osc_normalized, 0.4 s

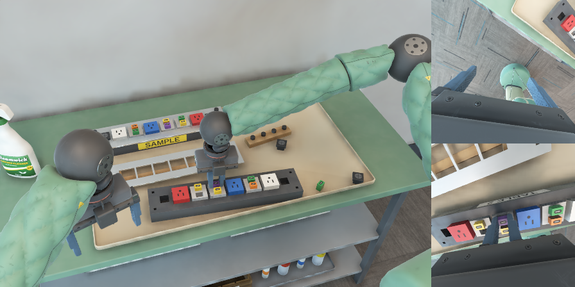R 708 -12 69, 0 0 -100, -38 -93 0, 19. L 544 345 313, 0 0 -100, 0 -100 0, 110. Camera 52 432 1004, 59 -40 -70, -55 -83 1

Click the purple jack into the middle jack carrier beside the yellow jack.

[-0.001, 0.000, -0.056, 0.000, 0.000, 0.000, 0.86, -0.003, -0.001, 0.002, 0.000, 0.000, 0.000, -1.00]
